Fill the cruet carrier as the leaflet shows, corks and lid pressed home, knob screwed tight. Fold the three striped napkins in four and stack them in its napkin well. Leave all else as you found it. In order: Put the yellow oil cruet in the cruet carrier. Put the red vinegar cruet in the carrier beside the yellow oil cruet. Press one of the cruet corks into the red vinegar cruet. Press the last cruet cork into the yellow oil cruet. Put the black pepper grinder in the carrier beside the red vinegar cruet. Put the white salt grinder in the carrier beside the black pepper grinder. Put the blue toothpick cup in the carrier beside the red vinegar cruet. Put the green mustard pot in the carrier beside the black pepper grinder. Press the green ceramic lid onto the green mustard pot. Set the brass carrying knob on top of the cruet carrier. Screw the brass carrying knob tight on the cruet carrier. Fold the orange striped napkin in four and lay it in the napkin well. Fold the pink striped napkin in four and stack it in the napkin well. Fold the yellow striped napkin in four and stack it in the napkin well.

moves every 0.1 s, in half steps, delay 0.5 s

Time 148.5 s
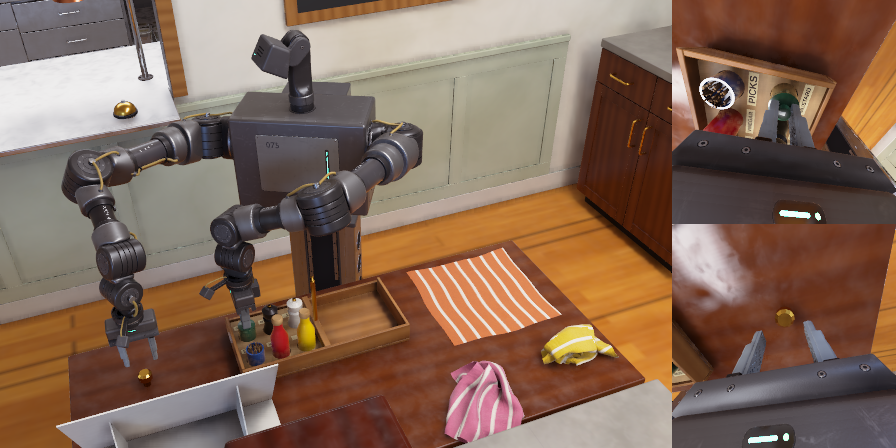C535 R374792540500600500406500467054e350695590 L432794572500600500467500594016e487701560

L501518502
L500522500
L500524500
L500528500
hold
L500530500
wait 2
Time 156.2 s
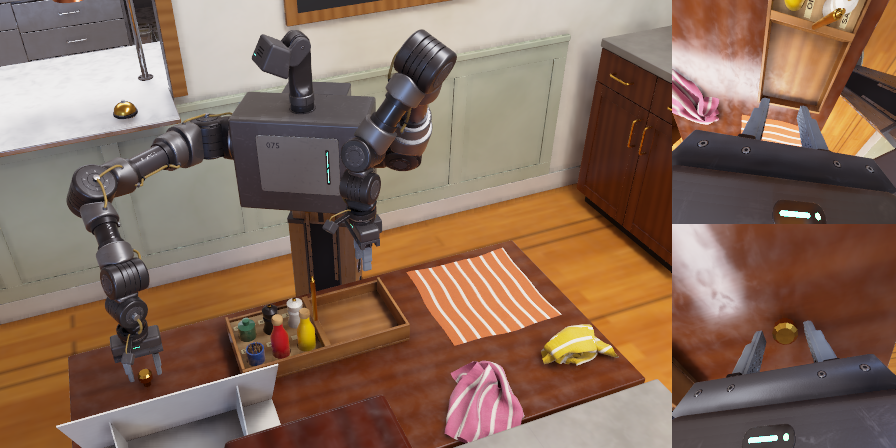C535 R374805540500600500406500467054e352703588 L507754579501600501467500594040e541632589

R500500500500500500490
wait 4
R500500500500500500512 L508500491
L519500482e534512487
L537502463e564526477
L551504449e586538472
L563506438e596546474
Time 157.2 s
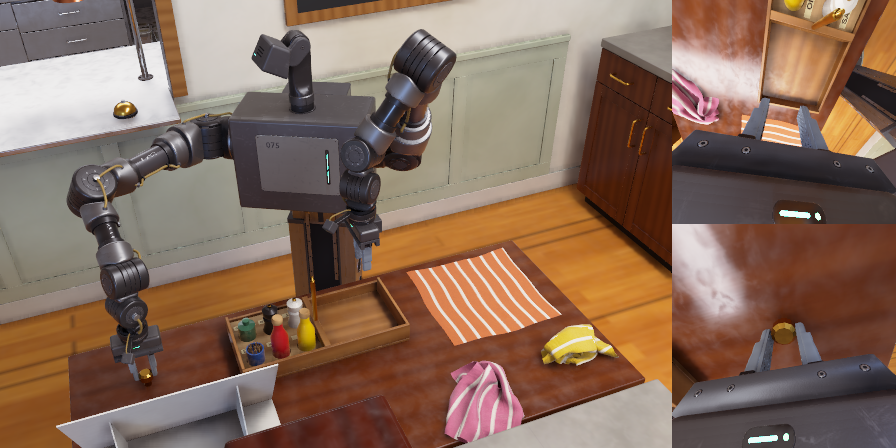C535 R374805540500600500406500467032e352703588 L507754579501600501467500594040e541632589

L568504435e595550479
R500502500 L573502443e596548489
R498506501 L577502455e597548499
R498512501 L583502468e598548511
R501514502 L590500476e599550521
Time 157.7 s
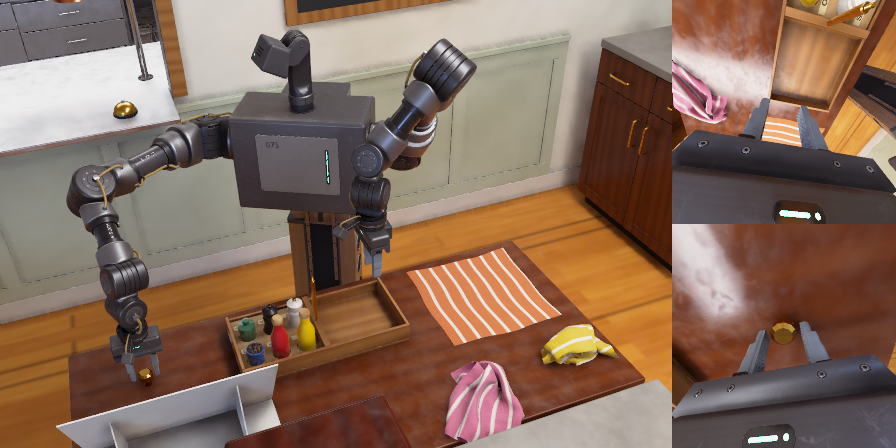C535 R374805540500600500406500467044e352703588 L516754569501600501467499594040e556639584

R501512502 L592500482e597550528
R501508502499498498500 L592500482497500500500e595556532
L592500482e591562533
R498502501 L592498482e585568532
R500500500500500500500 L591500483e574568532
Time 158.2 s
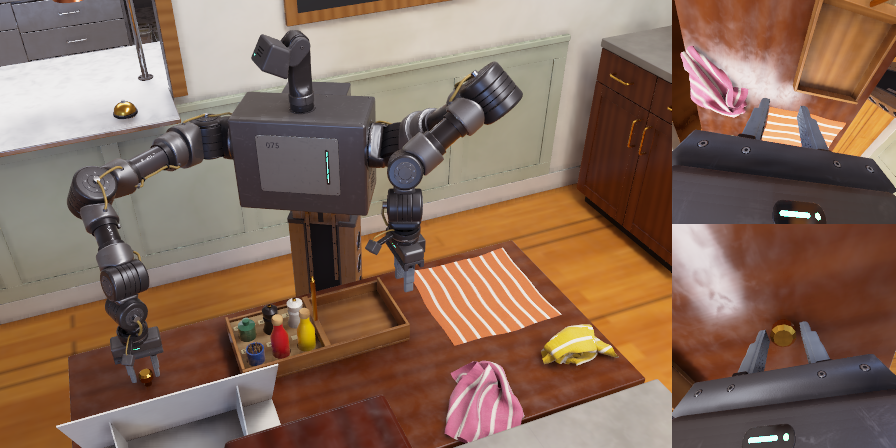C535 R374807540500600500406500467044e352705587 L534755559500600501467499594040e580651584

L584500484e560560530
L566500488500500500500e539540524
R500500500 L545498491
L522498495
hold
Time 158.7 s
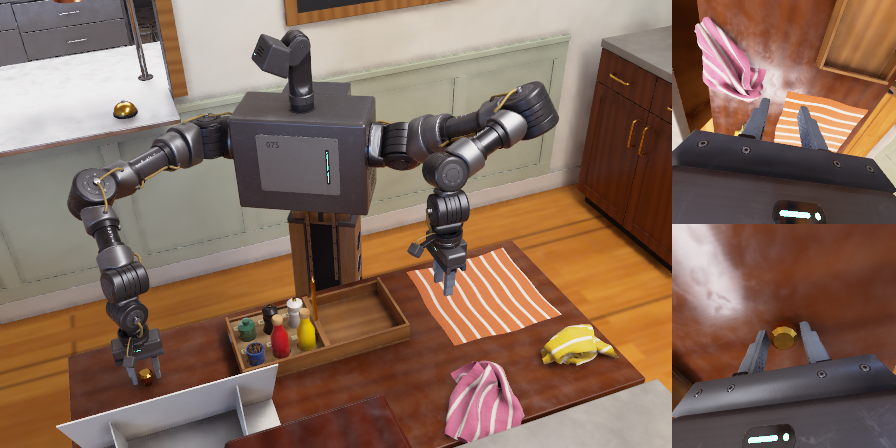C535 R374808541501600500406500466044e351705588 L556755554500600500467500594040e602666591

hold
hold
hold
R500500500500500500460
R500500500500500500460
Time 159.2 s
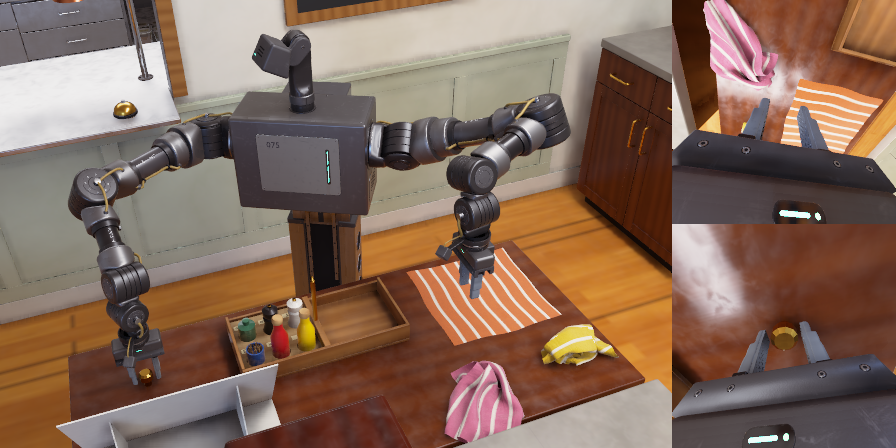C535 R374809541500600500406500466044e352705588 L566755552499600500467499594040e608672595

R500500500500500500461
hold
hold
hold
hold
hold
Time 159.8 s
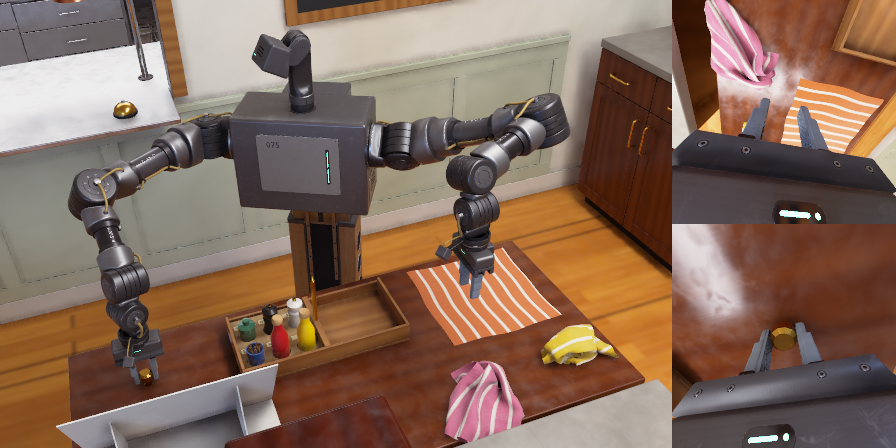C535 R374809540500600500406500466032e352705588 L566755552500600500467500594040e607672595

R500486500
R500470500
R500442500
R498420501
R500404500
R501398502
R508404504500496500500
R516414507500490500500
R534430513501480502500e514446507
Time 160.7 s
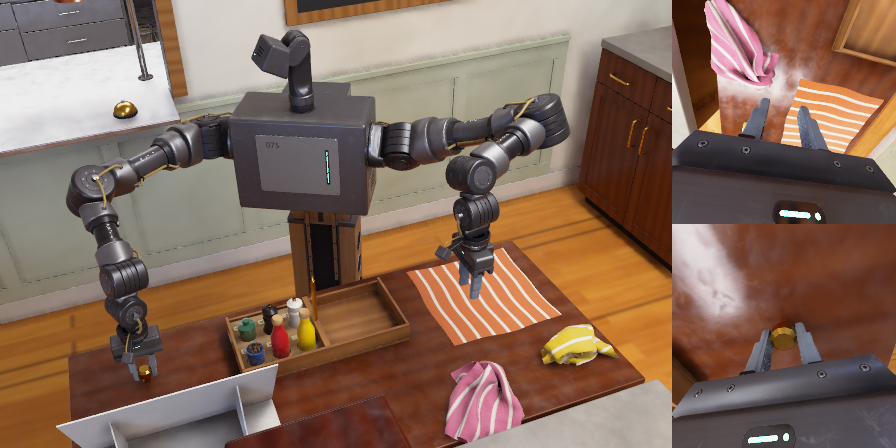C535 R374802540500600500406500466032e350699589 L566755552500600500467500594040e607672595

R551446520503472500500e520452502
R563456525501464502500
R567462527500462500500
R569462525500460500500
R567464527502460499500
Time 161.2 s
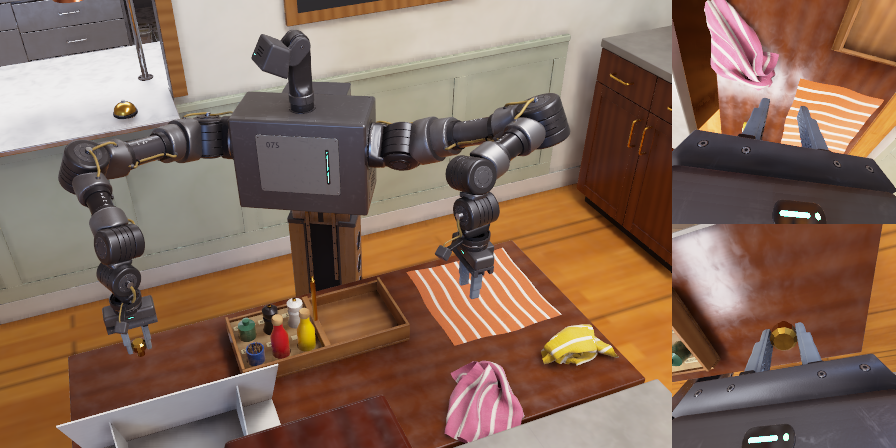C535 R376780541500600499407500462032e350686593 L566755552500600500467500594040e607672595

R569464528502460499500
R570464527502460499500
R570462527500460500500
R569462525500460500500
R569462525500460500500
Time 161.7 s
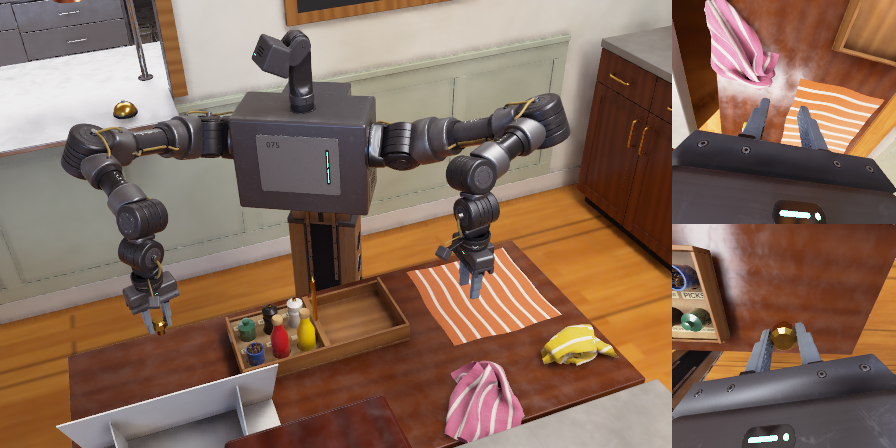C535 R391769547500600500423500437032e356677592 L566755552500600500467500594040e607672595

R569464525502460499500
R569464528502460499500e544464499
R569464528500460500500
R571466529500460500500
R573470527500460500500
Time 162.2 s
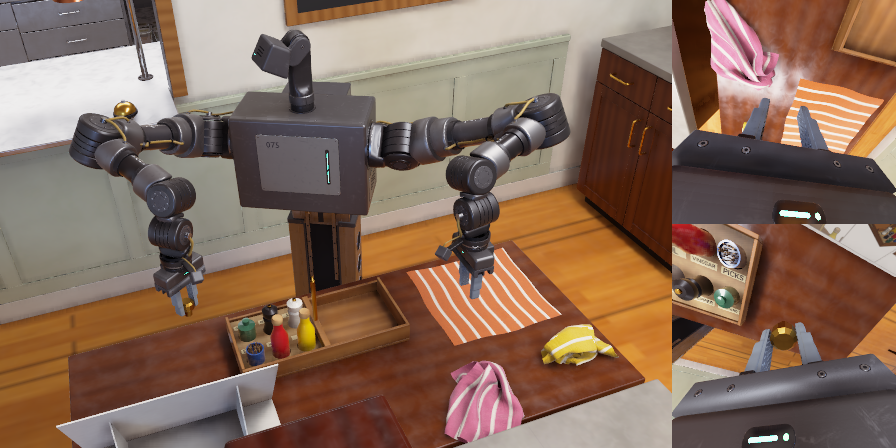C535 R407761553500600500448500415032e364670590 L566755552500600500467500594040e607672595

R574480529502462499500
R576488530502462499500
R578492531499460498500
R578494531500460500500
R580494532500460500500
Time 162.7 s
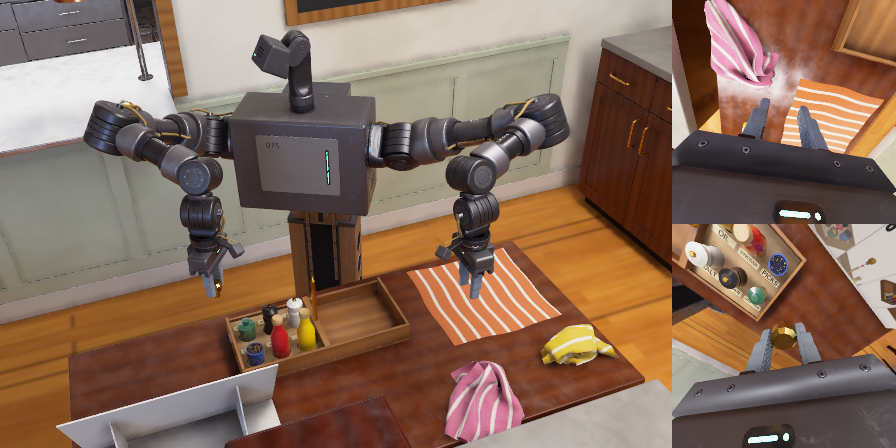C535 R424753559500600500479500402032e376662589 L566755552500600500467500594040e607672595

R580494532500460500500
R580492532499460498500e568484500
R577494532502460499500e569486501
R577494532502462499500
R578494531500462500500
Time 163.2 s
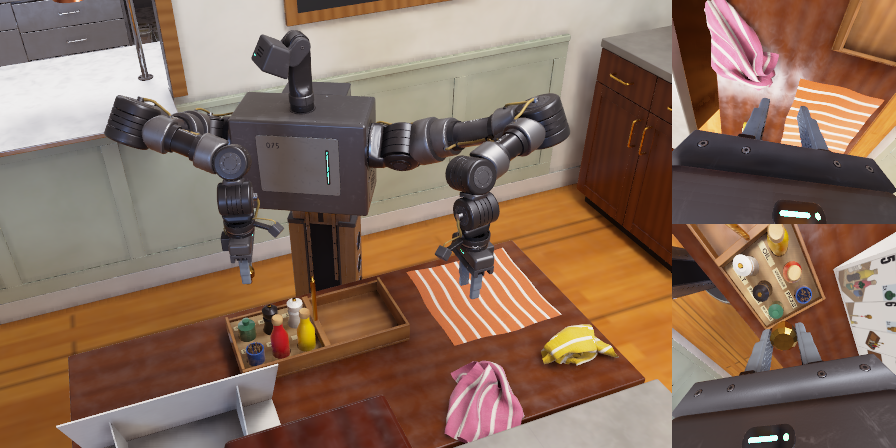C535 R443750566500600500511500401032e390659587 L566755552500600500467500594040e607672595

R577494529500462500500
R571494529500464500500
R553496523500472500500
R537496516499482498500
R518496509500490497500
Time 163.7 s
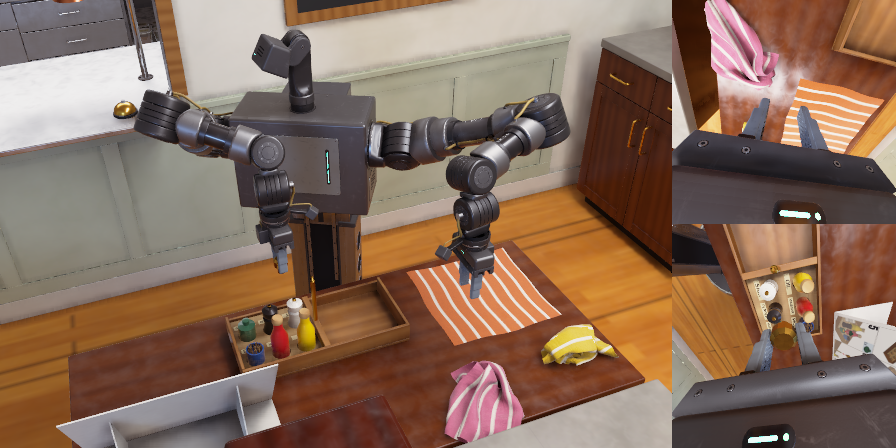C535 R462749573500600501543501410032e407656587 L566755552500600500467500594040e607672595

hold
hold
hold
hold
R498508501
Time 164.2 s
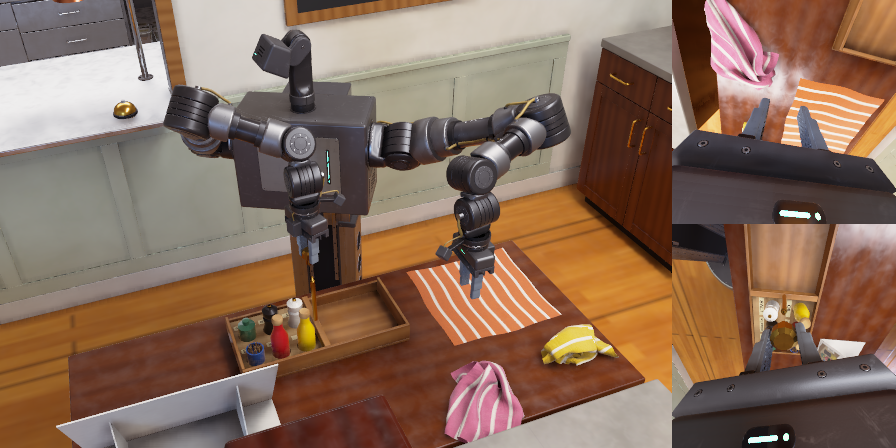C535 R476748578500600500563500422032e418655588 L567755552500600500467500594040e607672595

R497514500498502501500
R497522500
R497524500
R497526503
R498524501
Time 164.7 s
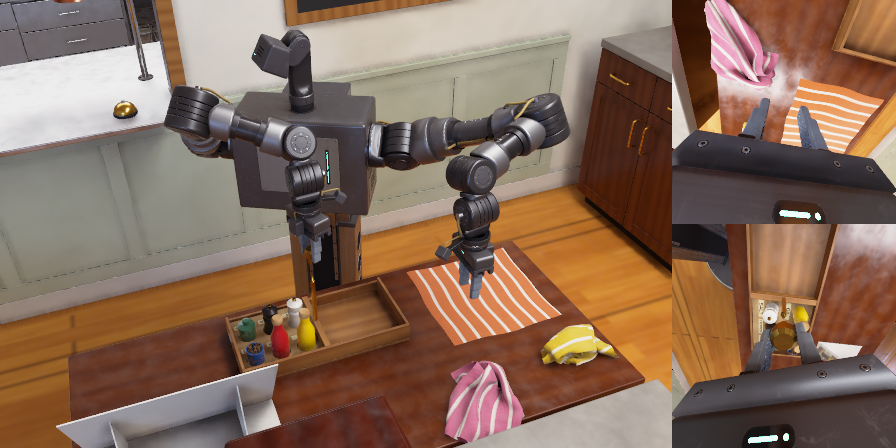C535 R476748579500600500564500423032e417656588 L566755552500600500467500594040e607672595

R498522501
R500520500
hold
R500504500
hold
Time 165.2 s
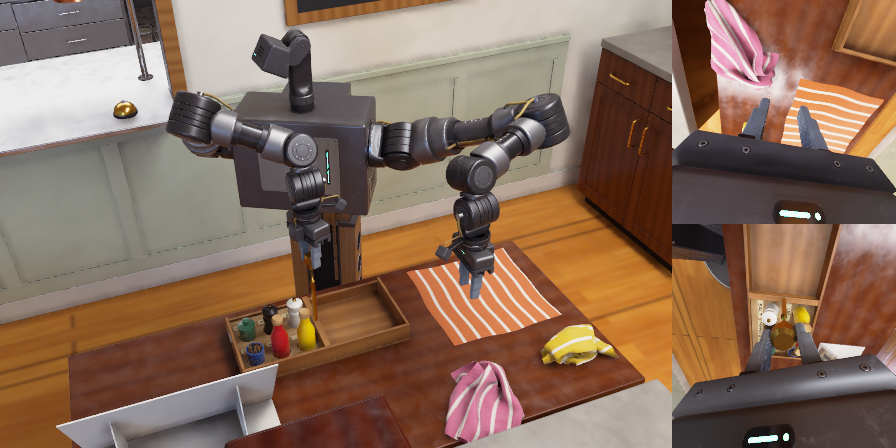C535 R476754579500600500563500423032e418659586 L566755552500600500467500594040e607672595

hold
R498500501
R498502501
R498504501
R500504500
